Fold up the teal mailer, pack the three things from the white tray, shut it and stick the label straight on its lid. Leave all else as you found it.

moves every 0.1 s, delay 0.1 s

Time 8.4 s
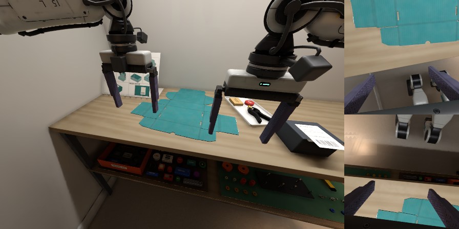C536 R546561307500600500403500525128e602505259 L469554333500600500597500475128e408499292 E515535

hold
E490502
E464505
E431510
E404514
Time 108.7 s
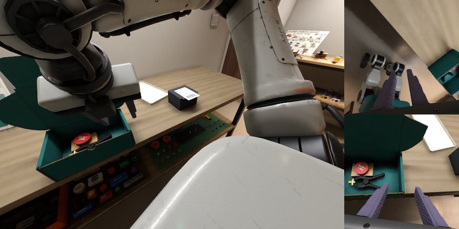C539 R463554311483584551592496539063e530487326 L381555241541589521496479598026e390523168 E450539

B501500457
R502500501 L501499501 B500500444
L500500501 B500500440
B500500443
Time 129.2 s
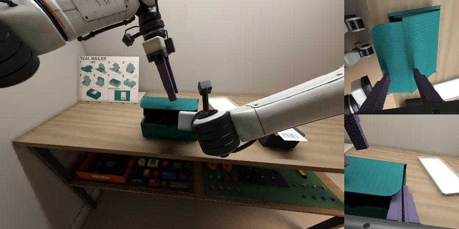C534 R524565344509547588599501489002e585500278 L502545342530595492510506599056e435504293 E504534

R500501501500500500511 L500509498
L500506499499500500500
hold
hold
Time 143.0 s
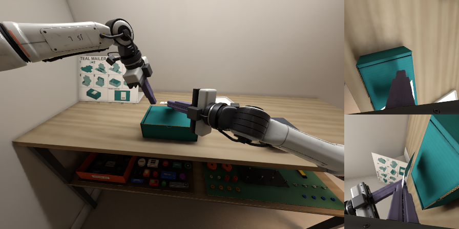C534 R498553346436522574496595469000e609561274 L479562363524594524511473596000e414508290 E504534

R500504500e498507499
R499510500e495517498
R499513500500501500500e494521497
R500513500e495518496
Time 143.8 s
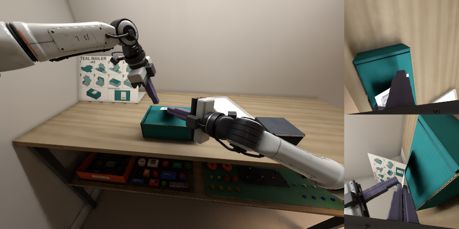C534 R498561346437522575496595469000e607572272 L484562364524594524511473596000e419508292 E504534

R499511496e497514494 L535507508
R500512497e497514493 L533512507
R500512497e497514493 L523516505
R500511497e496513493 L510518503501499500500
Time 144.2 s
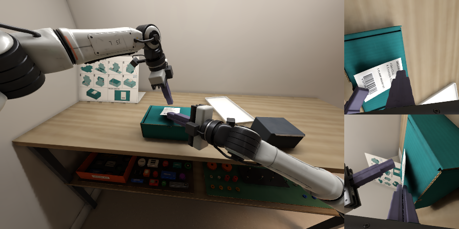C534 R497566344437522575496595469000e605578269 L500565367524594524511473596000e434510296 E504534

R499509498e497510494 L502515502
R499504499500500500510e498505498 L500510500
R500501500e500501500 L499506499
hold
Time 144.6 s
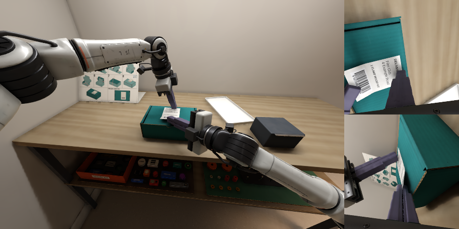C534 R497569343437521575496595470000e604582267 L503571368524594525510472595000e435512297 E504534

hold
L500504500
hold
hold
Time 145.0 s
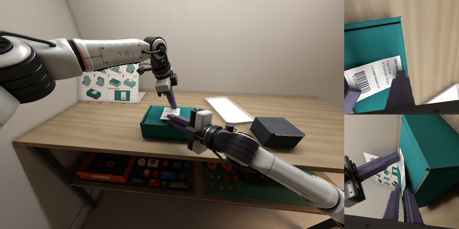C534 R497568343437521575496595470010e604582267 L503571368524594525510472595000e435512297 E504534

hold
R501503493e498507496
R501502485e496513492
R498503481e496512492
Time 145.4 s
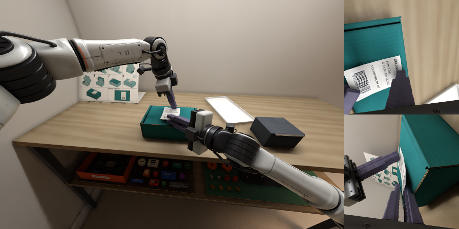C534 R497568342437521575496595470010e604583266 L503571368524594525510472595000e435512297 E504534

R495503481498500500500
R492507485491499500500
R488513490485499501500
R491518495488499501500
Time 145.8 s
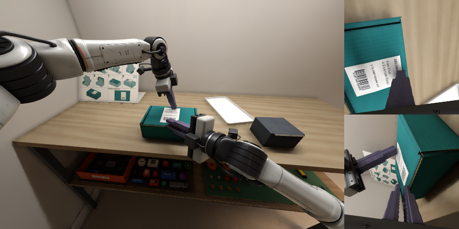C534 R496569336437524574496594466009e602587265 L503571368524594525510472596000e435512297 E504534

R495523497 L499505501
R497523498 L499505493
L498505484
L497507477
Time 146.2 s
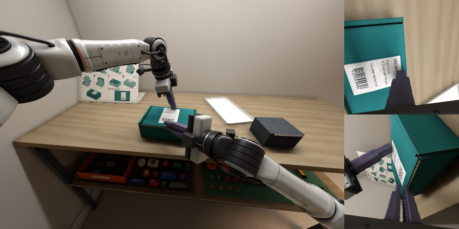C534 R494570335437526573494592461007e600588266 L502571367524594526510471595000e433512297 E504534

L497507475
L497507475
L497508474
L497508474
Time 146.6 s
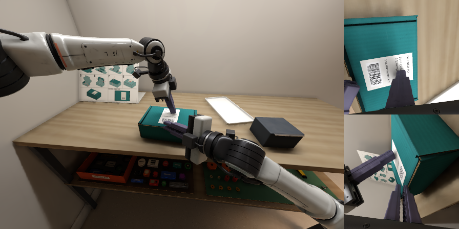C534 R494570334436526572493592461007e600588266 L501571357524593527510470595000e424508294 E504534

L497508473
L497509473
L497510475
L497510482
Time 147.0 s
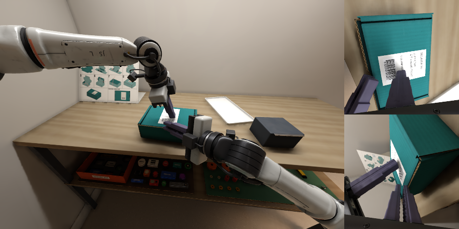C534 R494570334436526572493592461007e600588266 L500571349524593528510469595000e420506292 E504534

hold
hold
L499510496
R500521504 L499508496
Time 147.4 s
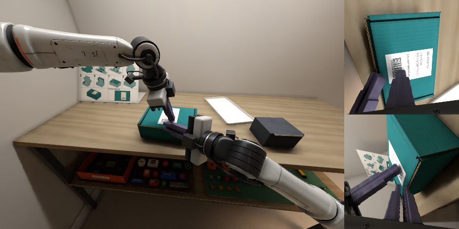C534 R494570334435526572494592461007e600588266 L500571345524593528510469595000e418505291 E504534

R504520498 L499498496e503496498
R509517491494500497529 L499486496497501501529e503492496
R518510484494499497500 L497475500e501490495
R524501480494498496540 L495469499499500500540
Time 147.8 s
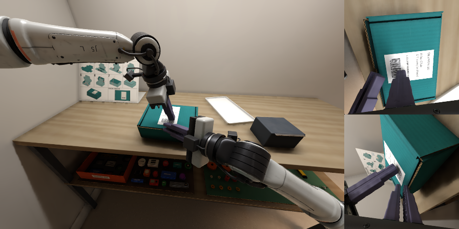C534 R495570331435527571494591459008e602587264 L500568344524594525511472595000e419503289 E504534

R522488478494497496540e527474496 L489469499499499501540
R519481477495496497540e526469497 L483471499499499501540
R518475481496495498529 L481473497499500500540
R516471487497495498500 L481476494499500500530
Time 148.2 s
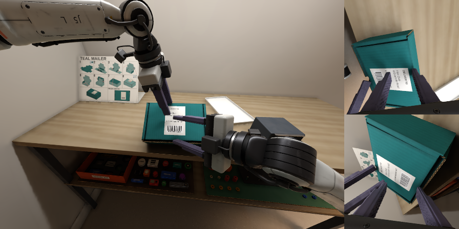C534 R504565321433534566500589454081e613578261 L495555342523594524510473596060e417499286 E504534

R509480492 L487487497
L496496499500500500500
R500500500499500500500
hold
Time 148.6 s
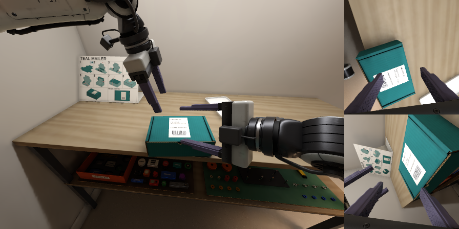C534 R508557318431538562504587451089e618569261 L490548341523594523510474596090e413498283 E504534

hold
hold
hold
R497504492496495504460 L506506495498499500460
R495507483491491508460 L512511490496497500460
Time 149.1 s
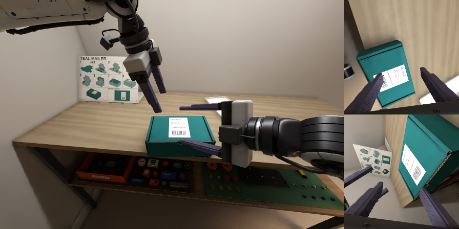C534 R508557317430538561503587450089e618569261 L490549340523594523510474596090e413498283 E504534

R495509480490490509460 L515514488495496500460
R495511481490490509460 L514515489495496500460
R496516486490491508460 L516516491495496500460
R497520491492492507460 L519518492496496500460
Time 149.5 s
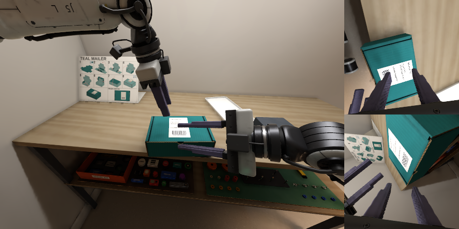C534 R506561309417536543501578437049e622572254 L497555336522596517505481598050e417498285 E504534

R498525496496495505460 L525524494496497500460
R500530501499499501476e503508486 L527528496496498500465e524506510
R500530503499500500500 L521528498498498500500
R500526504 L511525499499498500500
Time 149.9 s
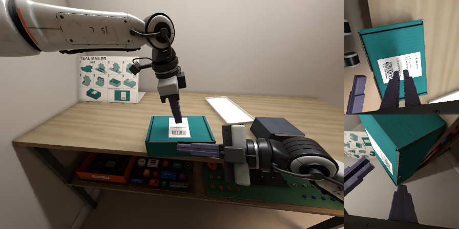C534 R505573308413533537500574433000e623576246 L507566333521597512500487599010e426500289 E504534

R500518507 L503518499
R500509511 L501511500
R499503513 L500505500498500499500
R500501514 L500504500496501500500
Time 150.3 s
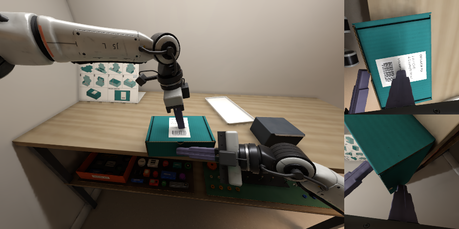C534 R505579311413533536500574433000e622579245 L509572333521597512499488599000e428502291 E504534

R501501517 L500504499495501500500
R501501518 L500505497495500500500
R501500519 L500504498495500500500
R501500519 L500505498494500500500
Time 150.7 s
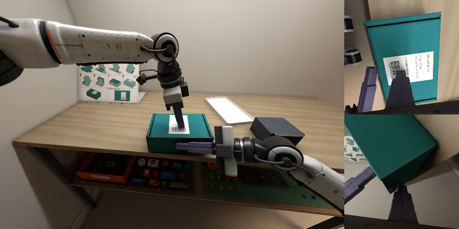C534 R505579317412533535501574432000e620580249 L509572334521597507499493600000e429504293 E504534

R502499519 L500504497494500500500
R501499518 L500504497495501501500
R501499512
hold
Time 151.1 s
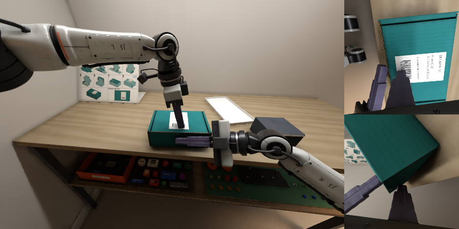C534 R505579323413534535501574432000e617581252 L509572334521598501499499600000e431506294 E504534

L500504498
R501499503501501500500
hold
R502499502 L500502498
R507497496 L500491498
R513494488501501500530 L500479499499500500530
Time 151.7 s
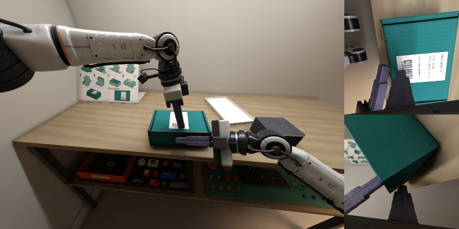C534 R505579323413533536501574433000e617581252 L509572333521598500499500600000e431506294 E504534

R516487477 L499471501
R517479472500500500540 L497472503500500500540
R515473472500499499540 L496474505500500500540
R511468476500499499540 L495475507500500500540
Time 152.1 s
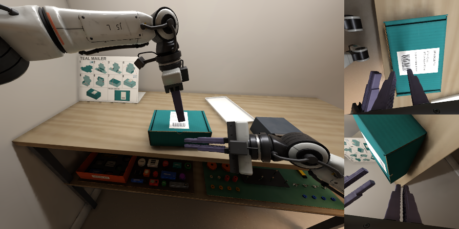C534 R513570312413534536501575433028e627573243 L508559335521598500499500600046e433502292 E504534

R507463480500499500540 L493475510500500500540
R503464484500499500540 L493478510500500501523
R501478491500499500523 L495487506
hold
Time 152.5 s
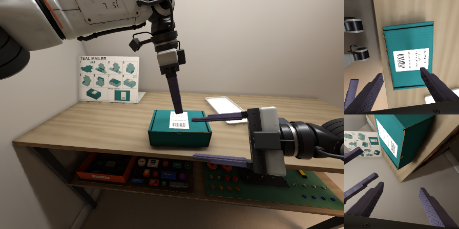C534 R515557305413534536502575433090e630566242 L505550338520598500499500600090e436501291 E504534

hold
hold
R500500500
hold
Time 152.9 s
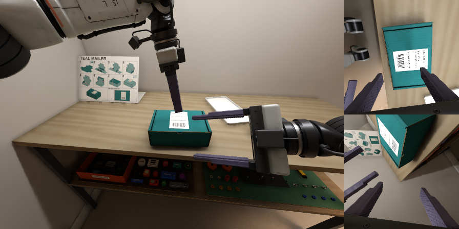C534 R515557305413534535502575433090e630566242 L505550338520598500499500600090e436500291 E504534

hold
hold
hold
hold
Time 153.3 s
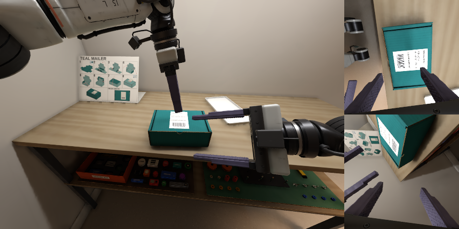C534 R515557305413534535502575433090e630566242 L505550338520598500499500600090e436500291 E504534

hold
hold
hold
hold
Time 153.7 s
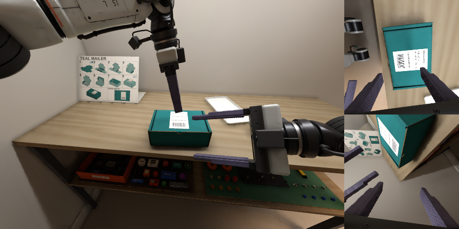C534 R515557305413534535502575433090e630566242 L505550338520598500499500600090e436500291 E504534

done
